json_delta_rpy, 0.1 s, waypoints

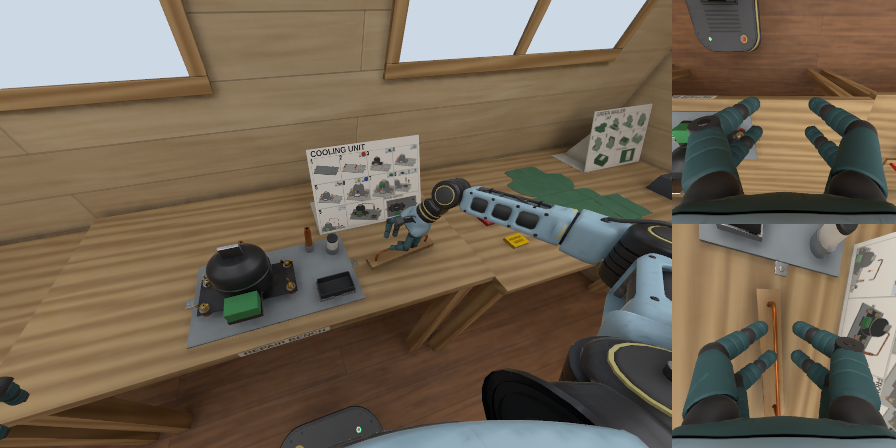R 505 -319 104, 25 35 -90, 95 11 30, 24, tips 19 -24 130, 19 17 130, -19 16 130, -19 -16 130. L 273 410 251, -1 0 -100, 1 100 0, 50, tips 18 33 131, 19 -33 131, -19 -33 131, -19 33 131. Base. Camera 129 -23 626, 67 -20 -72, -28 -96 0

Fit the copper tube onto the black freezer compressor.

{"right": {"position": {"x": 8.0, "y": -27.0, "z": 3.4}, "rotation": {"roll": 2.6, "pitch": -1.8, "yaw": 1.0}, "grip": 0.20, "thumb": {"thumb_x": 0.0, "thumb_y": 1.7, "thumb_z": 0.2}, "index": {"index_x": 0.0, "index_y": -0.7, "index_z": 0.1}, "middle": {"middle_x": 0.0, "middle_y": -0.6, "middle_z": 0.1}, "ring": {"ring_x": 0.0, "ring_y": 0.6, "ring_z": 0.0}}, "left": {"position": {"x": 0.0, "y": 0.3, "z": -0.2}, "rotation": {"roll": 0.0, "pitch": 0.0, "yaw": -0.6}, "thumb": {"thumb_x": 0.0, "thumb_y": 0.2, "thumb_z": 0.0}, "index": {"index_x": 0.0, "index_y": 0.1, "index_z": 0.1}, "middle": {"middle_x": 0.0, "middle_y": -0.4, "middle_z": 0.0}, "ring": {"ring_x": 0.0, "ring_y": 0.4, "ring_z": 0.0}}, "base": {"forward": -0.1, "left": 0.0, "turn_left": 0.0}}
